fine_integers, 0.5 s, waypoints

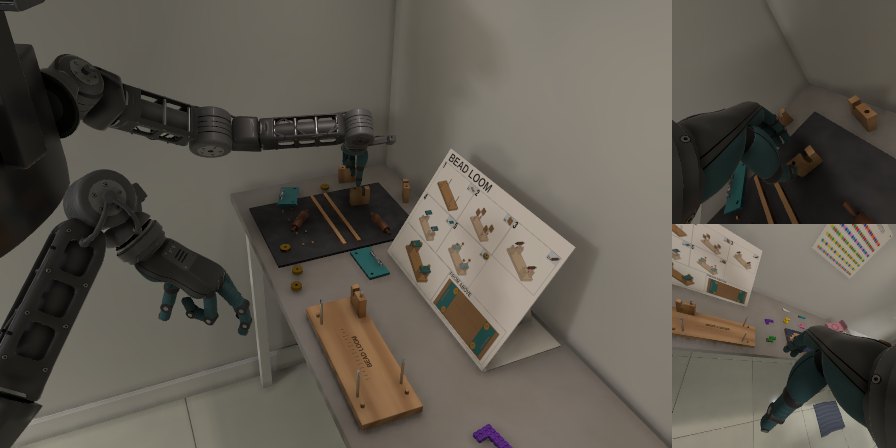R 433 -155 298, 0 0 -100, 100 0 0, 96, tips 15 -12 123, 24 105 124, 6 106 125, -10 40 66. L 558 649 95, -1 0 -100, 25 -97 -1, 38, tips 15 -21 124, 24 -74 125, 7 -73 125, -10 -40 66. Base. Camera 708 -718 866, -12 82 -56, 99 15 0
43263,-15476,29763,22204,22218,-2,9600,1503,-1229,12299,2369,10537,12435,606,10630,12534,-1019,4001,6638,55815,64887,9464,-31110,-3965,133,3774,1494,-2066,12423,2378,-7359,12525,671,-7322,12497,-980,-3983,6626,0,0,0

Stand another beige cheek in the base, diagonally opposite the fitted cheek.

43248,-15463,29759,22208,22222,-5,9600,1492,-1200,12307,2312,10562,12425,593,10631,12533,-1020,4001,6628,55691,64674,5153,-30785,-6050,135,3788,1508,-2047,12424,2375,-7363,12522,668,-7327,12493,-981,-3975,6626,0,0,0
